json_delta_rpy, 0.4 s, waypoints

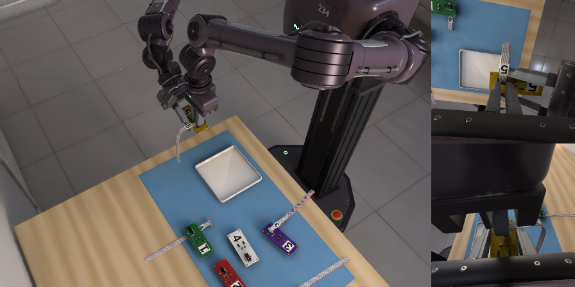R 458 -21 198, -11 85 -52, 99 12 -1, 39. L 457 -15 219, 2 -2 -100, 13 -99 2, 7. Base. Camera 770 624 1069, -30 -52 -80, -87 49 0

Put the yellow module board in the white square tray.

{"right": {"position": {"x": -0.1, "y": 0.0, "z": 0.8}, "rotation": {"roll": 1.2, "pitch": -0.3, "yaw": 0.2}, "grip": 0.26}, "left": {"position": {"x": -0.7, "y": -0.4, "z": 2.6}, "rotation": {"roll": 0.7, "pitch": 0.2, "yaw": 0.0}, "grip": 0.25}, "base": {"forward": 0.0, "left": -0.1, "turn_left": 0.0}}
